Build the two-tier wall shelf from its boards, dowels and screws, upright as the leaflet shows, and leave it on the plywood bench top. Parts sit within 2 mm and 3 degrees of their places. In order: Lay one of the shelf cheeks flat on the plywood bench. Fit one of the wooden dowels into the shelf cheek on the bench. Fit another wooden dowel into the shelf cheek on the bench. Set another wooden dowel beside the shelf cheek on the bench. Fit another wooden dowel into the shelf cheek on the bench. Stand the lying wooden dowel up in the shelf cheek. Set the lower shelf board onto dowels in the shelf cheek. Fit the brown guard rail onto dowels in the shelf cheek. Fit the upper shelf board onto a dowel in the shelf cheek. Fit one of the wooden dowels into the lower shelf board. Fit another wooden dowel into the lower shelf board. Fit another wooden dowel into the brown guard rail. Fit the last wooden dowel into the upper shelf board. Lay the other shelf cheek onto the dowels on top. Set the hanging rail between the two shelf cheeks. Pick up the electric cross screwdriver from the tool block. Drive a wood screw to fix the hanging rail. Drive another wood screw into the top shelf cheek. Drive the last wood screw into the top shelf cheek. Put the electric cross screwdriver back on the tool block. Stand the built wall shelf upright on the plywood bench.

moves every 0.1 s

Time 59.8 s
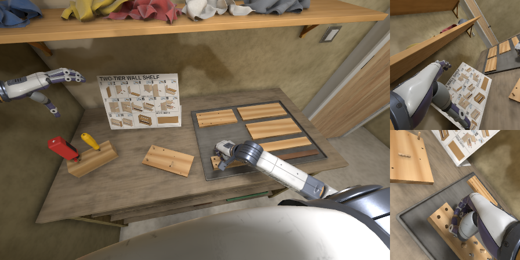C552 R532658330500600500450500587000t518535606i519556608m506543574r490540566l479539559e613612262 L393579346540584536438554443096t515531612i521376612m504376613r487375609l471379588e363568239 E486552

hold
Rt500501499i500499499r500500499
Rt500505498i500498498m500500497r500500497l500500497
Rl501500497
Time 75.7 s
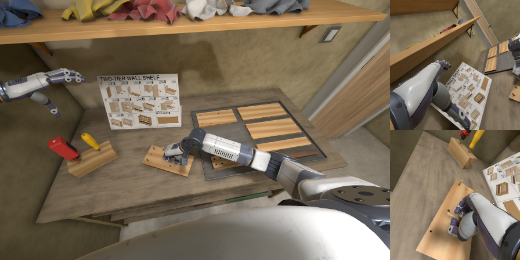C552 R473664325496599485404500527004t518533606i518561608m506544574r490540566l478539559e576617300 L393580347540584536438554443096t515531612i521376612m504376613r487375609l471379588e363568239 E486552

Rt500503500i501495500
Ri500495500
Rt499498500i500495500
Rt499496500i500495500
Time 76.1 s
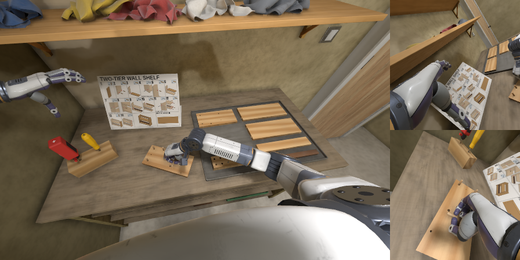C552 R473664325496599485404500527000t518534606i519555607m506544574r490540566l478539559e576617300 L393580346540584536438554443096t515531612i521376612m504376613r487375609l471379588e363568239 E486552

hold
Rt500501500i500500499m500500499
Rt500505499i500499498m500500497r500501498l501500498
R501501500i500499499r500500497
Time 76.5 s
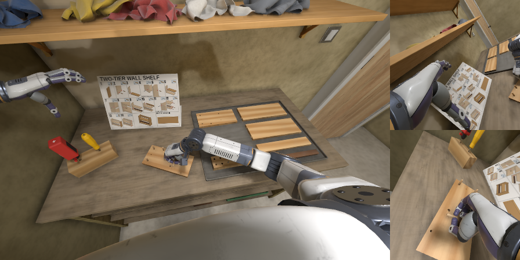C552 R474664325496599484404501527000t518535605i519553606m507544572r490540565l479539558e576617300 L393580347540584536438554443096t515531612i521376612m504376613r487375609l471379588e363568239 E486552

R500497500m500500497r500500497l501500497
R500494500i500497499m500500497r500500497
R500491500t500502500m500500497r500500497l500500498
R500489500t500501500i500497499m500500497l500501498
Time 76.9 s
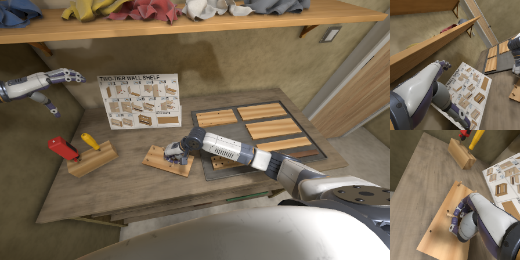C552 R474662325496599484404501527000t517535606i519553607m507544569r490540561l479539555e576617300 L393580346540584536438554443096t515531612i521376612m504376613r487375609l471379588e363568238 E486552

R500488500r500501498
R500489499504500499500
R499491498511500497500r500501500
R498493496517500495500
